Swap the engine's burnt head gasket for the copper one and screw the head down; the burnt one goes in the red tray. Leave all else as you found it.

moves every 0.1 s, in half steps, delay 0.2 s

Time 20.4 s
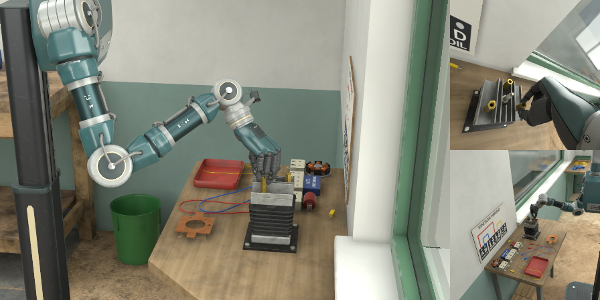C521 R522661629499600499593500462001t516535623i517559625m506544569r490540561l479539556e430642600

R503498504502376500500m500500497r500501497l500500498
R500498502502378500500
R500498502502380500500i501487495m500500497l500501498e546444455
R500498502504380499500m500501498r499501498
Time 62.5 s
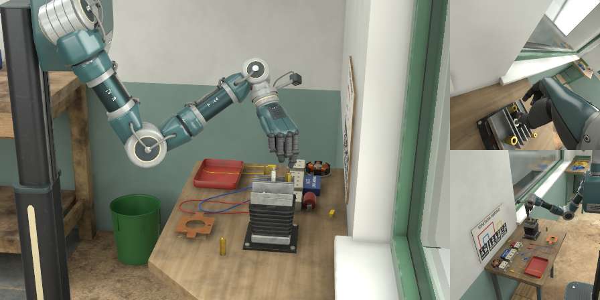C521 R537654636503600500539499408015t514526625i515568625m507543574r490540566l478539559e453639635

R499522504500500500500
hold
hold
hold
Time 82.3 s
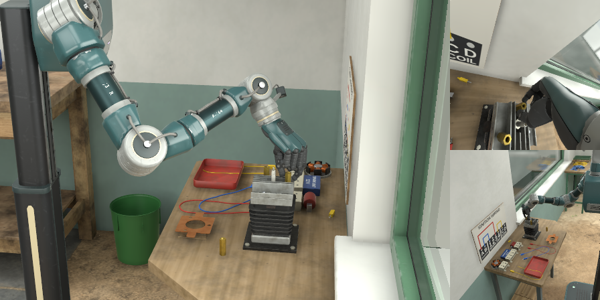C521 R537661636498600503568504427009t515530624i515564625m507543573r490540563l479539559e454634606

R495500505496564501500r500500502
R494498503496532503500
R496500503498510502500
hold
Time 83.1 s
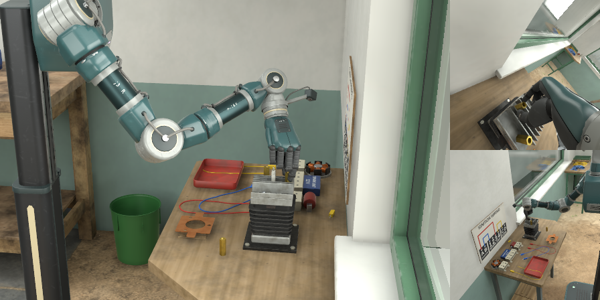C521 R537661636500600500527500404008t515531624i515564625m506543574r490540566l479539560e460633620

R496500503500490500500t499503500i500496500
R496498501500470500500i500501500
R498498500500446500500t500501500i500498499e477502445
R498498500500414498500t501506498i501491497m500500498r500500499l500500498
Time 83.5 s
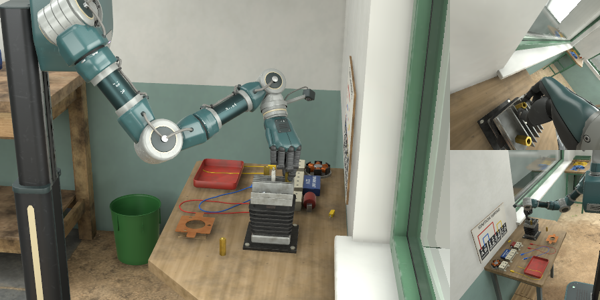C521 R537661636500600500537500407004t515534624i515561626m506543574r490540566l479539560e459634617

R500498500500390498500t501513496i502485495m501500497r500500497l501500497
R498498502500376500500t502516494i503484494e455474381
R500498502500374500500t501516494m500500497r500500497l501501497
R500498502500374500500m500500497r500500497
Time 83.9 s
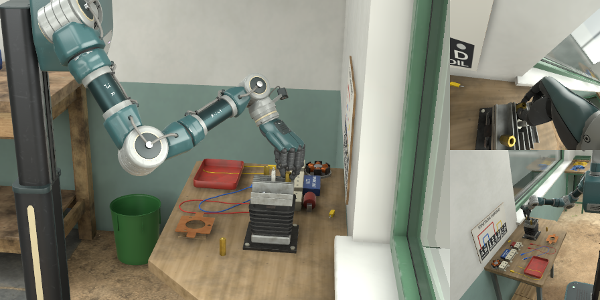C521 R537661636499600499589500454002t516534624i516559625m507543572r490540563l479539557e450632598

R498498502502374500500i502486495m500500497l500500498
R500498502502382500500m500500497r500500497l500500498
R500496502502392500500
R500498502502400500500m500500497r499501497l500501498e531448475
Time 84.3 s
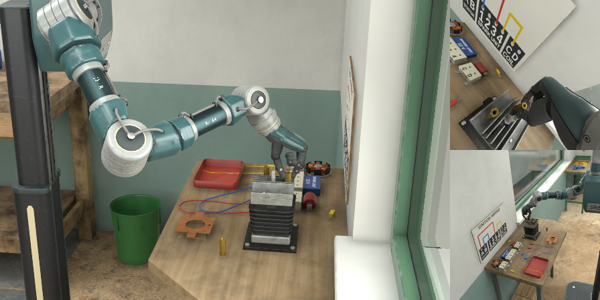C521 R537661636499600499589501546002t515535623i516559625m507544567r491540559l479540554e447621580

R500498502504402499500
R500498502502402500500t502515495m500500497l500501498
R500498502502394500500
R500498502502386500500m500501498r500501499l500501499
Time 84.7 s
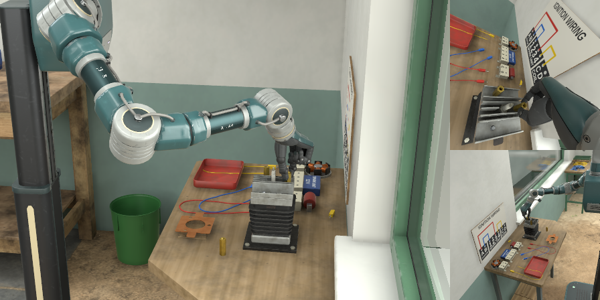C521 R537661635500600499547501589002t516535623i516559625m507544565r490541557l478541552e455613579

R498498502502386500500
R499498504500394500500
R499498504500428500500t500515495r500502499e559466554
R498498502500468502500
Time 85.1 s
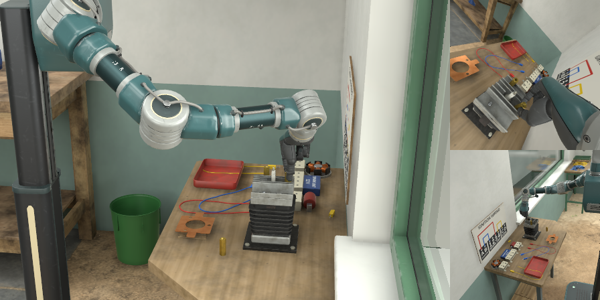C521 R538661635501600500471500596002t516535624i516559625m507545563r490542556l478542551e470608591

hold
hold
R498498502498508500500t500513496i502487496
R498498502498522500500t500505498i501495498
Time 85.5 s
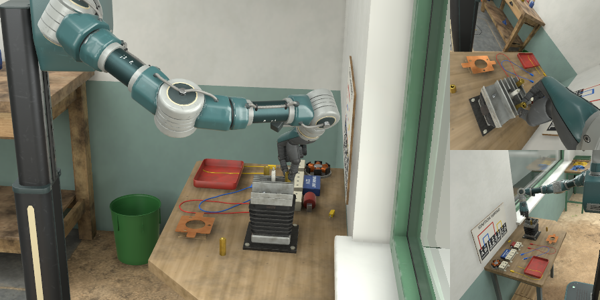C521 R538661635500600501458499591002t516535624i516559625m507545563r490543556l478542551e474605594

R498500500498560498500t500499500i500501500
R498500500500598498500
R496498501500614500500t501498500i500502500
R496496501500610500500
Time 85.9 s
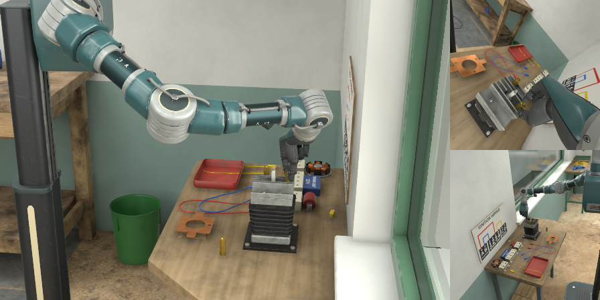C521 R538661635500600499496501600004t515534624i516561625m507545563r490543556l478542551e465609586

R499498504500606500500e438524463
R499498506498604500500t500499500e443554501
R499498506496606503500m500500501e450586540
R498500502495610507500t499498500i499501500m500498503r500500503l500500503e467582560
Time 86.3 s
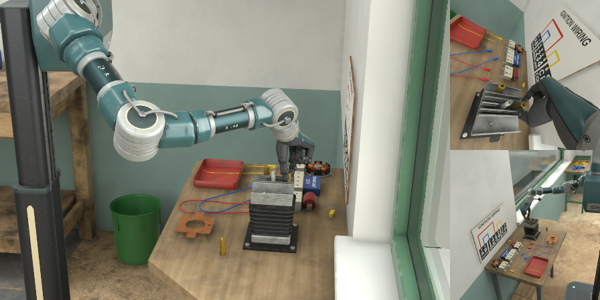C521 R538661635498600499573502569007t516532624i516562625m507545563r490543556l478542551e452616578

R498500500496616511500
R498500500497620509500m500499503r500499502l500499501
R498500502499624504500r500497504l500500502
R496500503498626498500i500501500m500502505r500498505l501498504
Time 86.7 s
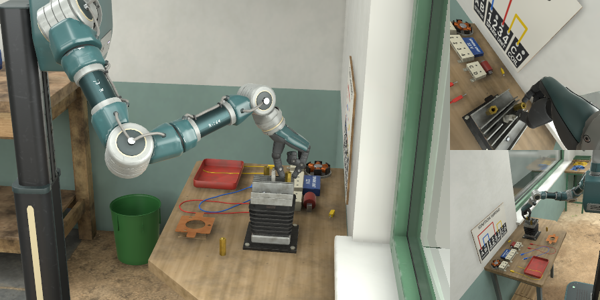C521 R537661636492600501600508505008t515530624i515563625m507543566r490543559l478541554e448629591

R494500503493628493500t500499501m500501505r500500504l501499503
R493502505491628493500r500500502l500500502
R493500507491624497500m499500502r500500502l500500502
R495498507494608499500m499500502e544494617
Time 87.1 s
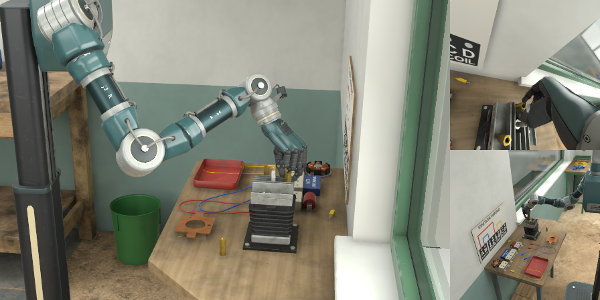C521 R537661636500600503558503419010t515529624i515564625m507544571r490541564l478540557e453636611

R497498505494590501500m500500502e527496635
R495502505496554503500m500500502r500499501e511498610
R491504507499522504500l501499501
hold
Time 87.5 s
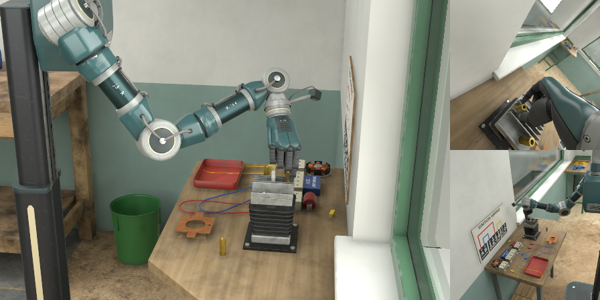C521 R538661636501600501510501401010t515529625i515565625m506543573r490541565l478540559e458636635

R496500501
Rt500503500i500499500
Rt500506500i500496500
R497498507500496500500
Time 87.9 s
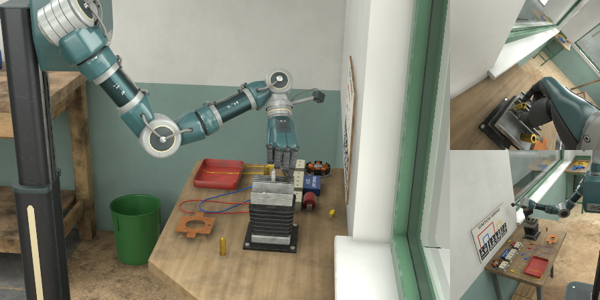C521 R537661636500600500508500400009t515530625i515564625m506543574r490540566l479539559e458636636

R497496505500494500500t499504500i500496500
R498498502500490500500t500501499i500499500e502500484
R498498502500472500500t500507498i501494498r500500499l500500499e493506469
R498498500500450500500t501513496i502487496m500500497r500500497l500500497
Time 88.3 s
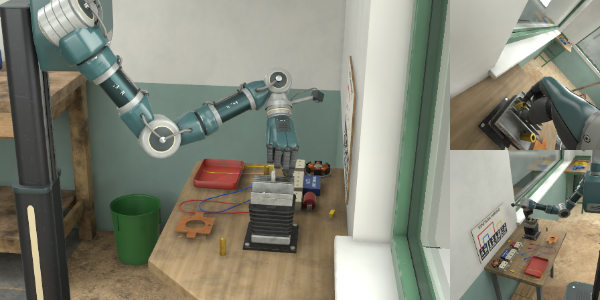C521 R537661636500600500515500401003t515534624i515562626m506544574r490540566l479539559e458636635

R498498500500418500500t502517494i503484494
R500496500500392498500m500500497r500500497l501500497e451518402
R500498500500378498500t502517494i503484494m500500497r500500497e445512395
R500498500500374498500m500500497l501501498
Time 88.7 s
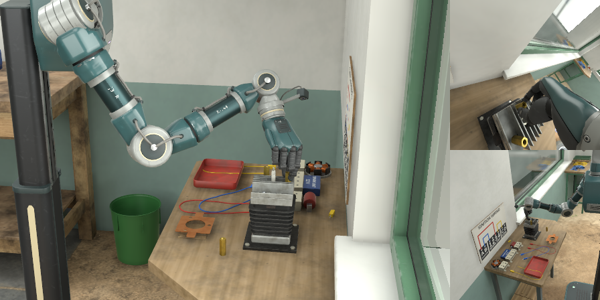C521 R537661636499600500561501421001t515536624i516560625m506544571r490540563l479539556e450640621

R502496502500374498500m500500497r500500497l500501498
R502496502500374498500m500500497l500500498
R502498502502376500500i502485495m500500497r500501497l500500498
R502498502502380500500
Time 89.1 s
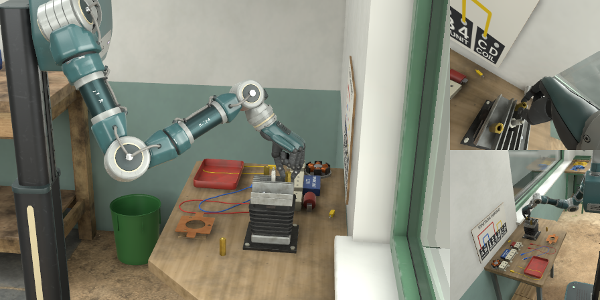C521 R537661636499600499600501498001t516536624i516559625m506544567r490540559l479540554e443637600

R500498502502382500500m500500497l500501498
R500498502502384500500r499501499e546452471
R502498502502384502500
R500498502502382502500i502485494m500501499r500501499l500501499
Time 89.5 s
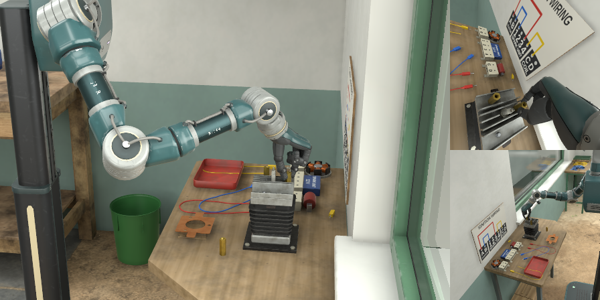C521 R537661635500600499568501573001t516536624i516560625m507544564r490541557l479541551e448626587

R500500502502380500500
R499500504502378500500
R499498504502402502500t500516494r499501499
R498498502500448502500
